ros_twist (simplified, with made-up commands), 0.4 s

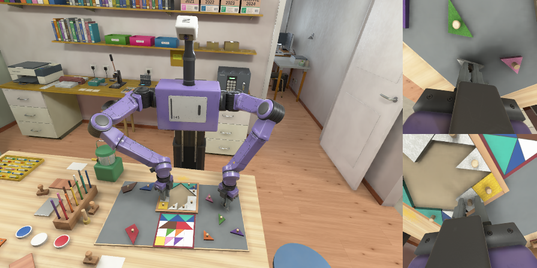R 355 -103 40, 0 0 -100, 87 -49 0, 23. L 386 222 34, 0 0 -100, -71 -70 0, 10. Base. Camera 1161 67 907, -86 1 -51, -1 100 4

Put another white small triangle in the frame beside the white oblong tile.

right_twist: {linear: {x: -0.014, y: -0.020, z: 0.057}, angular: {x: 0.00, y: 0.00, z: -0.05}}
right_gripper: {position: 0.023}
left_twist: {linear: {x: -0.003, y: -0.037, z: 0.068}, angular: {x: 0.00, y: 0.00, z: -0.25}}
left_gripper: {position: 0.007}
cmd_vel: {linear: {x: 0.000, y: 0.000}, angular: {z: 0.000}}
